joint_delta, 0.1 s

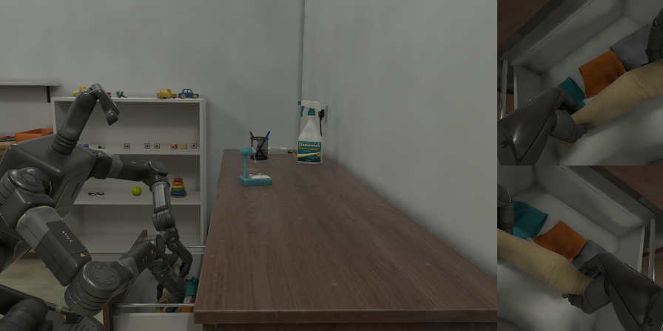R joints 79 29 -84 110 35 -77 84, 490 -22 421, -30 16 -94, 95 3 -30, 23, tips 16 20 124, 21 61 126, 4 56 126, -13 52 122, -28 53 110. L joints 98 49 -107 118 39 -63 90, 488 163 419, -28 -9 -95, -96 -4 29, 6, tips 15 -31 124, 22 -55 127, 4 -49 125, -13 -47 122, -28 -49 109. Torso joints 17. Base. Camera 706 -1235 1108, 3 98 -18, 100 -3 1

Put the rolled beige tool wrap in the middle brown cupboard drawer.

R495498498490495508497485t501525494i499488496m500493496r501496498l501499500 L493496499489498506498494t502479493i498516494m501505497r500499500l500500500 B500500500
